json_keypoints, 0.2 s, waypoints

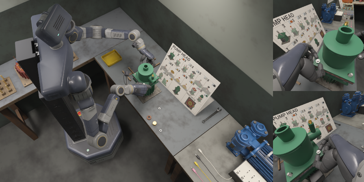R 457 -115 171, 43 60 -68, 81 -59 0, 6, tips 18 31 105, 18 62 106, 6 43 71, -10 40 63, -21 39 57. L 518 2 170, -30 -49 -82, -85 52 -1, 9, tips 21 -30 107, 18 -65 107, 6 -45 63, -10 -43 56, -22 -42 51. Base. Camera 186 -903 1466, 14 50 -86, 95 -31 -3
{"right": {"points": [405.0, -186.8, 251.8, 446.2, -107.3, 170.8, 467.5, -122.7, 170.8], "thumb": [18.1, 31.3, 105.3], "index": [18.2, 61.8, 106.3], "middle": [6.4, 43.3, 70.8], "ring": [-9.8, 40.2, 63.1], "little": [-21.2, 39.4, 56.8]}, "left": {"points": [553.2, 60.9, 268.2, 505.3, 9.4, 169.9, 530.2, -6.0, 170.1], "thumb": [20.5, -30.4, 106.7], "index": [17.7, -64.6, 106.8], "middle": [6.1, -44.8, 62.8], "ring": [-10.1, -43.3, 55.7], "little": [-21.8, -41.7, 50.9]}, "base": [0.0, 0.0, 0.000]}

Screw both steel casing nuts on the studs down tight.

{"right": {"points": [416.4, -193.9, 251.0, 440.9, -107.2, 169.9, 471.1, -122.4, 169.8], "thumb": [16.8, 26.5, 106.7], "index": [16.6, 66.9, 108.4], "middle": [6.4, 43.5, 71.9], "ring": [-9.8, 40.4, 65.1], "little": [-20.9, 39.5, 57.8]}, "left": {"points": [543.9, 65.6, 267.2, 504.2, 6.9, 169.3, 531.5, -4.2, 169.3], "thumb": [20.4, -30.9, 106.7], "index": [16.8, -65.1, 107.4], "middle": [6.1, -44.3, 63.2], "ring": [-10.4, -42.7, 55.8], "little": [-21.2, -40.9, 51.3]}}
